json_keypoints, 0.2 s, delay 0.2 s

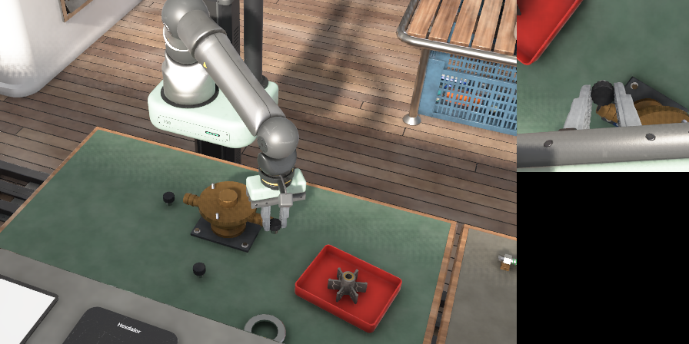R 510 431 105, 1 0 -100, 59 -80 0, 25. Camera 1408 740 1081, -70 -27 -66, -37 93 1
{"arm": {"points": [508.9, 431.0, 224.8, 496.4, 449.3, 104.7, 523.1, 413.2, 104.8]}}

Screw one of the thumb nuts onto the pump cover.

{"arm": {"points": [453.3, 367.9, 256.3, 445.9, 374.8, 136.3, 460.3, 360.9, 136.3]}}
